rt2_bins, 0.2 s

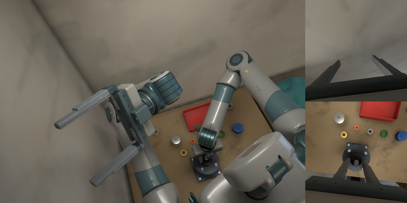R 326 -38 148, 0 0 -100, -22 -98 0, 50. L 238 323 946, -36 88 30, -60 3 -80, 128. Camera -9 213 1379, 53 -12 -84, -45 -88 -16

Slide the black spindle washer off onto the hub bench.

0 128 128 128 128 129 128 235 128 128 128 128 128 128 0
